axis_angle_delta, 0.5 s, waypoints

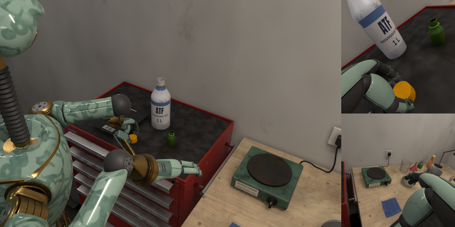R 397 -130 320, 9 48 -87, 99 -10 5, 81, tips 12 -31 89, 18 110 90, 3 110 91. L 352 373 34, 16 -13 -98, -64 -77 0, 33, tips 13 -13 105, 18 -59 106, 4 -59 106. Camera 287 -627 867, 18 79 -58, 98 -21 2

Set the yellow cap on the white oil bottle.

right position: 1.6 8.3 -5.3; rotation: 0.98 -0.16 -0.15 29.7; thumb: 0.0 0.0 0.0; middle: 0.0 0.0 0.0
left position: 3.0 4.1 10.5; rotation: -0.05 0.03 1.00 10.2; gripper: 1.6; thumb: 0.1 -1.8 -0.4; index: 0.0 1.1 -0.3; middle: 0.0 0.6 -0.3
